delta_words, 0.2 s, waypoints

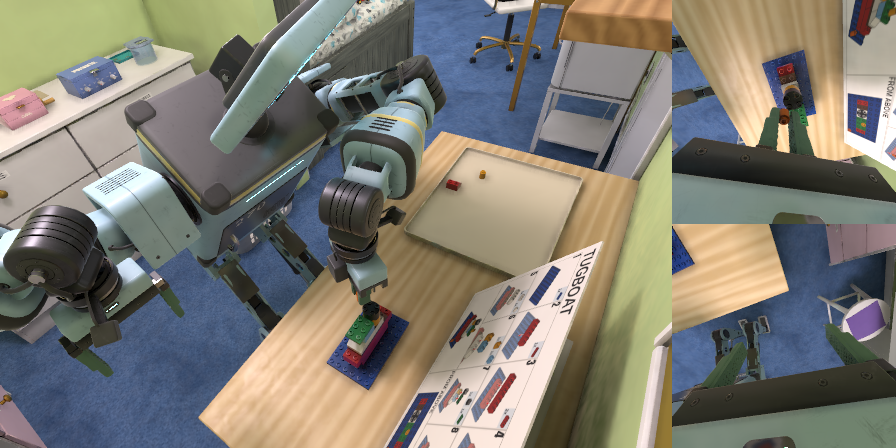R -346 494 277, 0 100 0, -66 0 -75, 110. L -17 565 379, 0 100 0, 42 0 -91, 14. Base. Camera 718, -8 71 70, 99 11 0

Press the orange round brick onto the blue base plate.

R right 1 tipaway 0 L left 35 near 28 tipaway 0 close 14 B500501500
